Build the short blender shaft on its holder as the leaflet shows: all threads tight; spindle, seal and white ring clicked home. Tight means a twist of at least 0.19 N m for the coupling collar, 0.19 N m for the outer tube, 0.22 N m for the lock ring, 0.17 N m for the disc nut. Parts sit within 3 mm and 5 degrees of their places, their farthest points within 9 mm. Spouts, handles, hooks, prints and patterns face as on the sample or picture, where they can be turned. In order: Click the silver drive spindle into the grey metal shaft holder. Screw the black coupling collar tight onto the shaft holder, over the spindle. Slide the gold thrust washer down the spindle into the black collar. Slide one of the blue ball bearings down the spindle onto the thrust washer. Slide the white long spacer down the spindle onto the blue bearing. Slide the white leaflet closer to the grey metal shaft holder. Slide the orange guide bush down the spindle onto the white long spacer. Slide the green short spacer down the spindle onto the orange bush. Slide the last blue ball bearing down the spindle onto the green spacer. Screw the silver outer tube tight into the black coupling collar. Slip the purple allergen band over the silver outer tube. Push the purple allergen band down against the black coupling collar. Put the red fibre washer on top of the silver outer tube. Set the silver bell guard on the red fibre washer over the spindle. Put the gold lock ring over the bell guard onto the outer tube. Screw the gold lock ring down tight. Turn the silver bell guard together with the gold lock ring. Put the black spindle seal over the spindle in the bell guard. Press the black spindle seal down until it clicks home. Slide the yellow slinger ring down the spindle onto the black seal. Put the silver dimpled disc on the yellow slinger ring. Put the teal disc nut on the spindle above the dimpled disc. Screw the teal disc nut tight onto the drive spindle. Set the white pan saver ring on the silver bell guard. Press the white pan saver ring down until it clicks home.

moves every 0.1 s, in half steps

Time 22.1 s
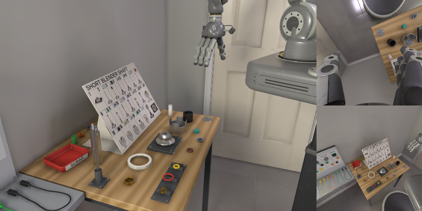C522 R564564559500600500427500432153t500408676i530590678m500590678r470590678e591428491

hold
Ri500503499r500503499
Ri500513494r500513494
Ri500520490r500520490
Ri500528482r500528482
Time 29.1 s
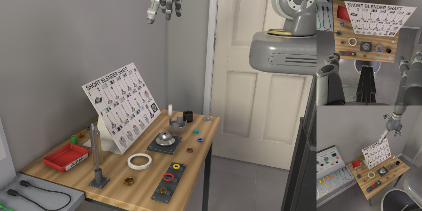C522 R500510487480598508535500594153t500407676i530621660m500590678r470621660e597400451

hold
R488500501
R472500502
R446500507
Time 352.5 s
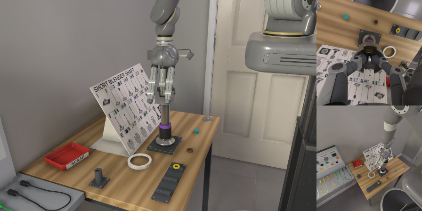C522 R503577478500600500480500402012t500481676i530624657m500516679r470619662e531428428

Rt500501500m500496499
Rt500504498i500498502m500489497r500504496
R500502500t500503498i500496504r500503497
R500508500t500504498i500495504r500502498
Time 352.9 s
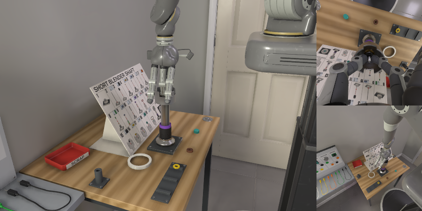C522 R503577478500600500480500402009t500483676i530623658m500514678r470618662e531428428

R500516502i500496504
R500520502
R500524500i500499501
R500528500
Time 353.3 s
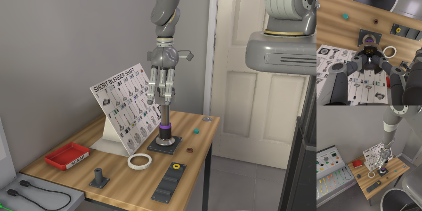C522 R503578479499600500480499402011t500482675i530620662m500516678r470617664e530428429

R500530500i500501499
Ri500500499r500504497
Rt500507498i500499500m500488497
Ri500498502m500487497r500503497
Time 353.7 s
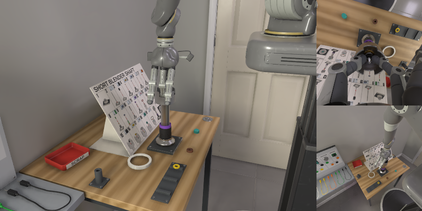C522 R503579478499600498480498402012t500481675i530618662m500516677r470619662e529428430

hold
R500520500t500509497i500497502m500485496
R502510500t500510497i500500499m500484495r500502498
R502502500t500505499i500501499m500492498r500503498
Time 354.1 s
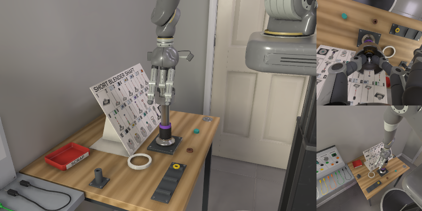C522 R503578478499600498480498402012t500481675i530616664m500516678r470615665e530428430

R500494500t500499500i500502499m500500499r500502498
R500490500i500499501m500501499
R500486502t500498499i500500501m500502499
R500478502t500496500i500501499m500504500r500504497
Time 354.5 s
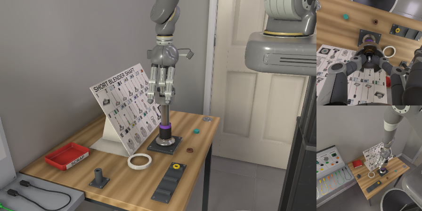C522 R503576479500600500480500402014t500480675i530617663m500517677r470612668e531427428

R500468500t500493500i500504496m500508501r500507495
R500466498i500504496m500507501r500509493
R502474500i500505496r500510492
R500486500t500497500m500503500
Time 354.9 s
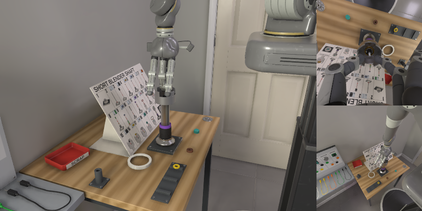C522 R503569479499600500480500402027t500474676i530618663m500524678r470620661e536423426

Ri500505496r500504496
Ri500505496m500501500r500503497
Rr500504497
hold
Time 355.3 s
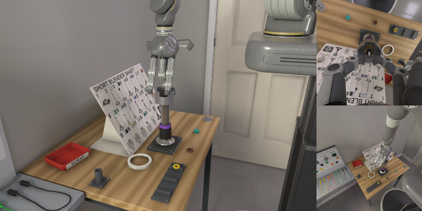C522 R503569478500600500480500402030t500472676i530623659m500525678r470621660e537423426

R500504500r500503497
R500510500t500510497i500500499m500485495r500498501
R500520502t500503500i500502498m500498500r500501500
R502530502t500509497i500501499m500487496r500499501
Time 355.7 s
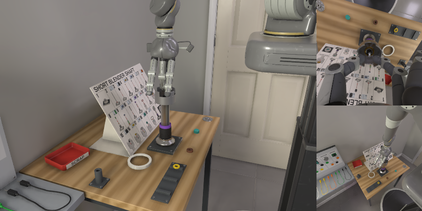C522 R503571479500600500480500402018t500477674i530620661m500517675r470623658e535425427

R502532500t500521492i500499500m500472487r500495504
R500524500t500503499i500503497m500496499r500500501
R500514500t500494503i500505496m500511505r500502498
Rt500489505i500505496m500515507
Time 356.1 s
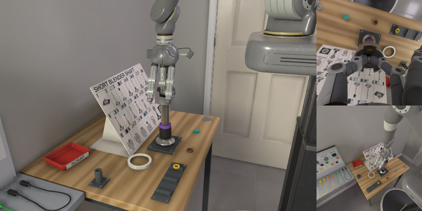C522 R503576478500600500480500402007t500483673i530619662m500513675r470622659e531427428

Ri500505496
Rt500497501i500503497m500503501
Rt500504500i500502498m500494499
hold
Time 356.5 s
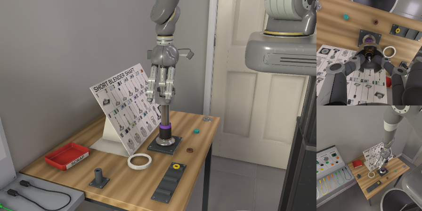C522 R503577478500600500480500402022t500477676i530622659m500522679r470624657e531427428

Rt500505500m500494499
Rt500504500m500495500
Rt500504500m500495500
Rt500504500
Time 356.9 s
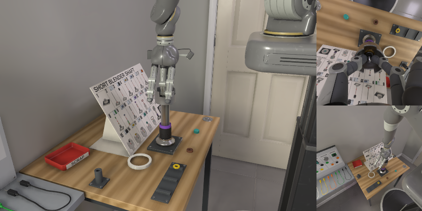C522 R503577478500600500480500402010t500482676i530622659m500515678r470624657e531427428

Rt500504500m500501500
Rt500499500m500499499
Rt500504498i500501499m500491496r500498502
Rr500497503
R500504500i500499500m500492498r500496503
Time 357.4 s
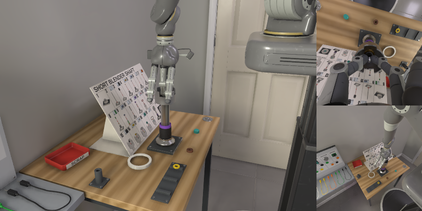C522 R503577478500600500480500402003t500485675i530621660m500512676r470623658e531427428

R500512502m500494498r500496504
R500518502t500504499m500493498r500496503
R500524502i500502498m500492498r500496503
R500530502t500505499m500491498r500497502
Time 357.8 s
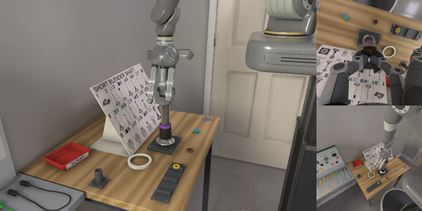C522 R503577478499600499480499402003t500486674i530616664m500512675r470618663e530428429

R500536502t500505498i500504497m500489497r500498502
R500538502
Rt500507498i500503497m500487498r500498502
hold
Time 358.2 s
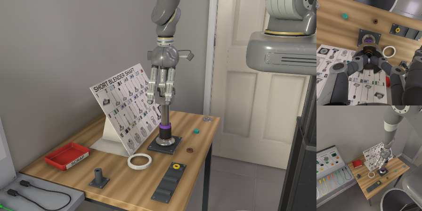C522 R503578478499600499480499402002t500486673i530619662m500512674r470616664e530428429

Rt500508498m500485497r500500499
Rt500509498i500496503m500484497r500501499
R500528504t500510497i500495504m500483496r500499500
R500516504m500482495r500497502
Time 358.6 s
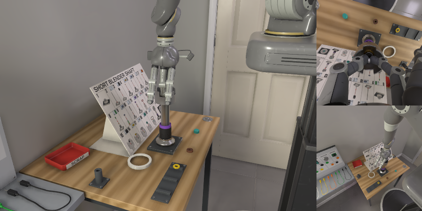C522 R503578478499600499480499402002t500487674i530615664m500512674r470616664e530428429

R500508502t500508497i500498501m500484496r500498501
R500502502t500501499i500504497m500495499r500504497
R500496502t500490501i500510492m500509502r500510493
R500490502t500486502i500511491m500514502r500510493
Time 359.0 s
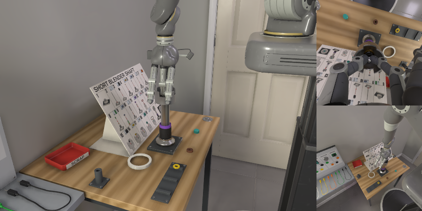C522 R503577478500600499480499402004t500485674i530617663m500512676r470618663e531427428

R500478502t500485502m500516502r500507494
R502468500t500492501m500509501
R502468500i500501499r500502498
R500476500r500505496
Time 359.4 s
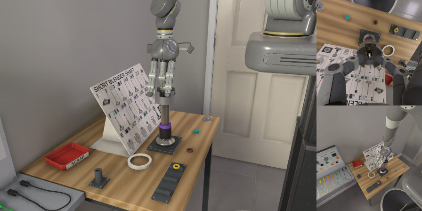C522 R503571479500600500480500402031t500472676i530625657m500526678r470621660e536424427

R500486500m500499500
Rr500502498
R500500500
hold
hold
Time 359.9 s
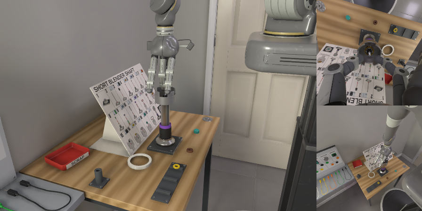C522 R503569479500600500480500402030t500472676i530624657m500525678r470625657e537423426

R500496500
R500490500
R500488500
R500490500
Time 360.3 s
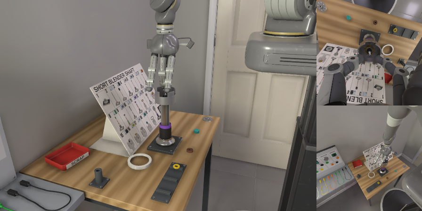C522 R503567479500600500480500402030t500472676i530624657m500525678r470625657e538422426

hold
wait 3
Rm500501500
Rt500491503m500510503
Rt500469507m500530506
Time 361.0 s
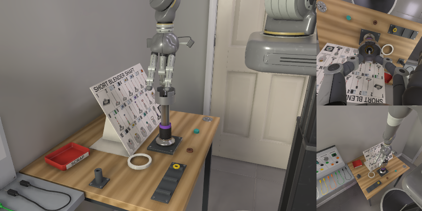C522 R503566479500600500480500402033t500471676i530624657m500527678r470625657e539422426

Rt500449504m500551503
Rt500445497m500554497
Rt500460494m500538494
Rt500477494
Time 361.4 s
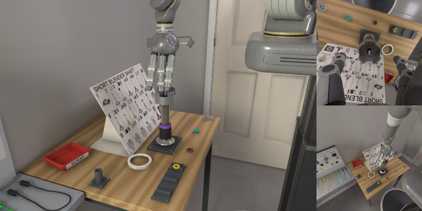C522 R503566479500600500480500402143t500418679i530624657m500584680r470625657e539422426

Rt500489497
Rt500495498
R500498498
R493496493
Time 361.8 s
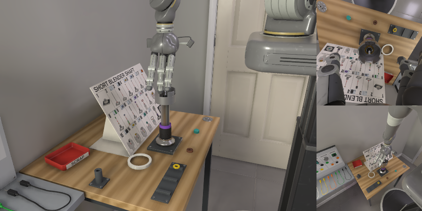C522 R503566478500600500480500402153t500408676i530624657m500590678r470625657e539422426

R482494481500496500500t500504500m500496500
R466490461500484500500t500511500m500488500
R455490442500472500500t500511500
R454504428500454500500t500510499m500489499
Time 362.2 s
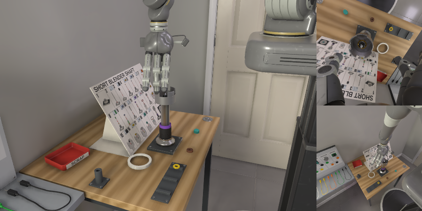C522 R496564470500600500491500400140t500417677i530624657m500580679r470625657e541422421

R459524423500440500500t500508499m500489499
R474550428500436500500t500507500m500489500
R490570437500438500500t500506500m500488500
R507582445500446500500t500507499m500487500
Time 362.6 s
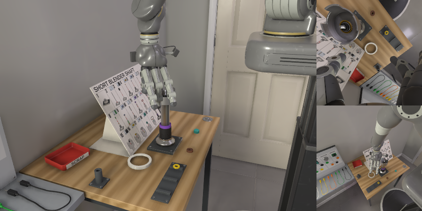C522 R491575454501600500538500407119t500425676i530624657m500567678r470625657e537427416

R518586452498454500500t500507499m500488500
R526586458498458502500t500508499m500488500
R533586463498462502500t500509500m500488500
R539584466500466500500t500509500m500488495
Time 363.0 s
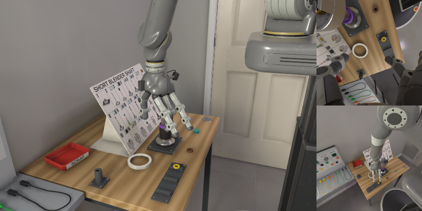C522 R496594445501600500566500425095t500434676i530624657m500552678r470625657e528435417

R540578470500470500500t500510500m500488490
R530556479498480500500t500510500m500487483
R519532490498490500500t500510500m500488487
R514520495498492502500t500510500m500489492
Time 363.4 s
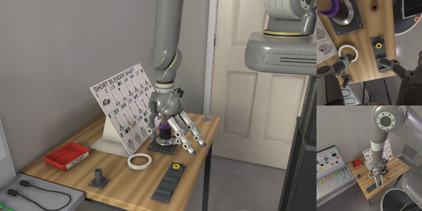C522 R503607440501600501577500436068t500444676i530624657m500535663r470625657e519442424

R514520495498492500500t500512494m500497498
R512520495498492500500t500512489m500495499e483512536
R511520493500494500500t500512485e485516517
R513520493500494500500t500513487e492520479
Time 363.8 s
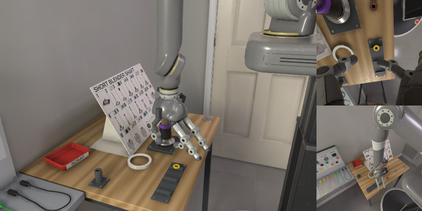C522 R506612439500600500581500441046t500459666i530624657m500529660r470625657e515444432

R513524493500492500500t500510491m500498500e499528440
R521540490500486500500t500507496
R531556487500480500500t500503501m500496499
R523550490500482502500t500493504m500499500
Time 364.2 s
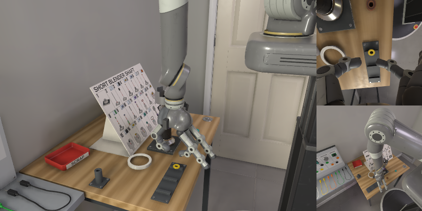C522 R511621436501600500586499449034t500469657i530624657m500526660r470625657e515455414

R512534495500488502500t500502500
R506518499500494500500t500503499m500501500
hold
Rm500501500
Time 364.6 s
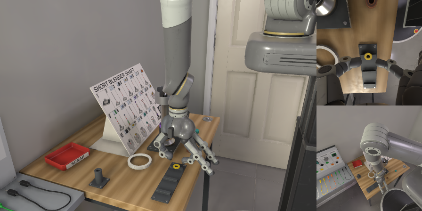C522 R512626436501600500589500455033t500470658i530624657m500526660r470625657e515462407

hold
hold
R500504502
R500510500
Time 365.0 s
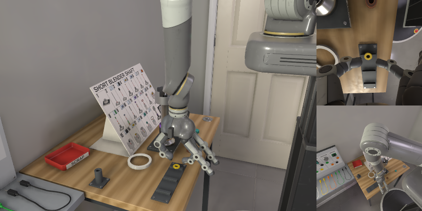C522 R512626436501600500589500454033t500471658i530624657m500526660r470625657e515462407

R500518498500498502500
R500524500
R498522500
R498514500
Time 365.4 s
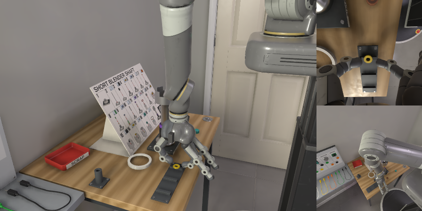C522 R512630436500600501589500455033t500471658i530624657m500526660r470625657e515467404

R500506500
R502502500
hold
Rt500502500m500498500
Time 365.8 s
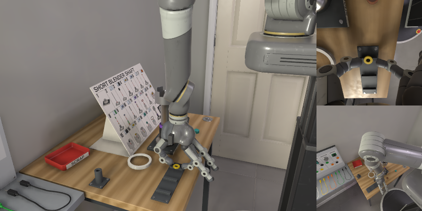C522 R512631436500600501589501455032t500471658i530624657m500526660r470625657e515468404

Rt500505500m500495500
hold
Rm500495500
Rt500503499m500495500
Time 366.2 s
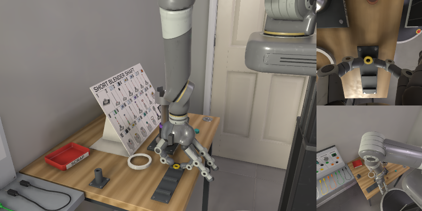C522 R512631436500600500589501455023t500475658i530624657m500521660r470625657e515468404

Rt500503499m500495500
Rt500503500m500495500
Rt500504500m500495500
Rt500504500m500495500
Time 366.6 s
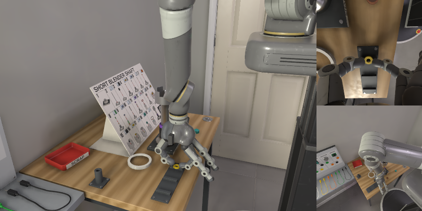C522 R512631436500600500589500455016t500478658i530624657m500517661r470625657e515468404

Rt500500499i500499501m500498499r500499501
Rt500502498i500495505m500495497r500494505
Ri500493506r500493506
Rt500504498i500493506m500494497r500493506
